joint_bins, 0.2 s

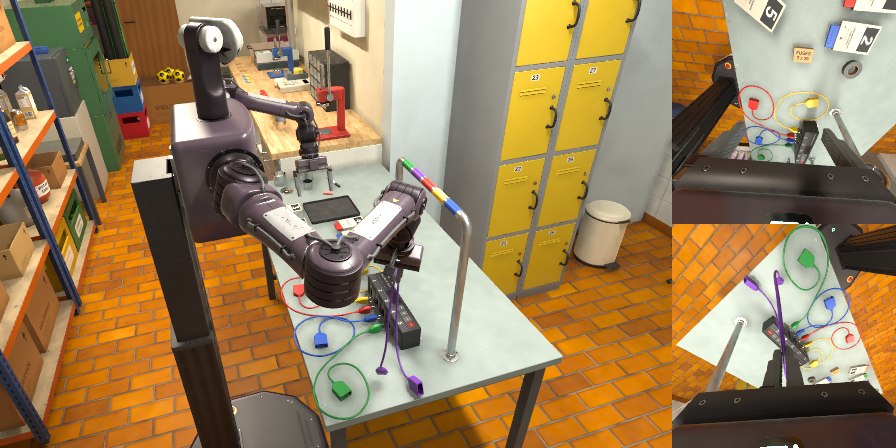R joints 72 71 -76 117 -74 2 78, 422 -230 1124, 8 29 -95, -84 53 9, 5. L joints 63 88 -80 100 -68 17 12, 376 403 1067, 0 -37 -93, 100 1 0, 110. Torso joints 931. Base. Camera 26 -1089 1873, 23 82 -53, 96 -29 -3

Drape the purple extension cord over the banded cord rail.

139 139 146 150 128 147 103 0 128 128 128 128 128 128 128 255 128 128 128 128
